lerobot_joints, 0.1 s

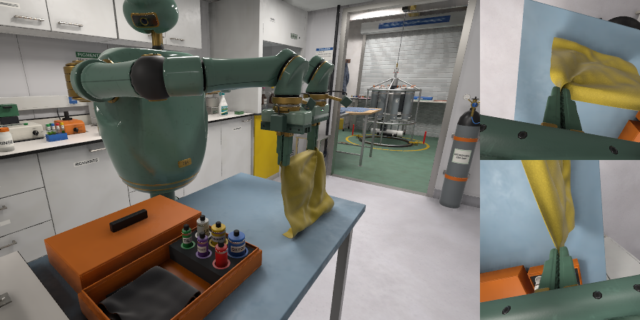R joints 96 6 -87 61 127 -115 3, 558 -33 203, 0 -2 -100, 100 0 1, 2. L joints 100 28 -94 78 129 -108 84, 549 158 202, 0 0 -100, -1 -100 0, 3. Torso joints 387. Base. Camera 853 -594 391, -58 76 -29, 79 61 0
{"right_j1.pos": 96.1, "right_j2.pos": 6.4, "right_j3.pos": -87.1, "right_j4.pos": 60.7, "right_j5.pos": 126.8, "right_j6.pos": -114.8, "right_j7.pos": 2.5, "right_grip.pos": 2, "left_j1.pos": 100.2, "left_j2.pos": 27.6, "left_j3.pos": -94.3, "left_j4.pos": 77.9, "left_j5.pos": 129.4, "left_j6.pos": -108.2, "left_j7.pos": 84.0, "left_grip.pos": 2, "t1.pos": 387.3, "forward.pos": 0.0, "left.pos": 0.0, "turn_left.pos": 0.0}

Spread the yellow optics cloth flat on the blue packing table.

{"right_j1.pos": 93.0, "right_j2.pos": 11.5, "right_j3.pos": -89.1, "right_j4.pos": 74.7, "right_j5.pos": 123.8, "right_j6.pos": -110.6, "right_j7.pos": 9.2, "right_grip.pos": 0, "left_j1.pos": 98.2, "left_j2.pos": 32.4, "left_j3.pos": -96.8, "left_j4.pos": 89.7, "left_j5.pos": 125.1, "left_j6.pos": -102.8, "left_j7.pos": 88.5, "left_grip.pos": 0, "t1.pos": 389.0, "forward.pos": 0.2, "left.pos": 0.2, "turn_left.pos": 0.0}
